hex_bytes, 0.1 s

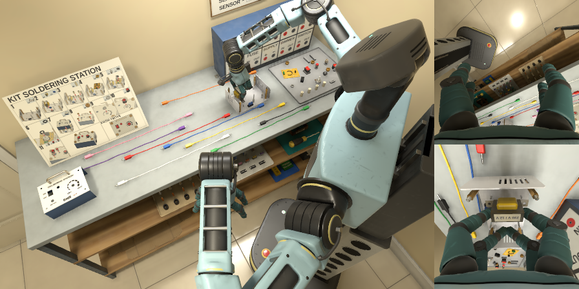R 61 888 852, 18 98 11, -51 0 86, 42, tips 18 -28 130, 19 30 131, -19 5 130, -19 -5 130. L -31 747 283, -1 100 0, -99 -1 14, 112, tips 19 66 131, 19 -66 131, -19 -66 131, -19 66 131. Base. Camera 963, -4 84 54, 100 5 0

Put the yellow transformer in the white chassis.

8067FA810800800800C28800800800800800800800800800800800800800800800800800800000800800800800800800800800800800800800800800800
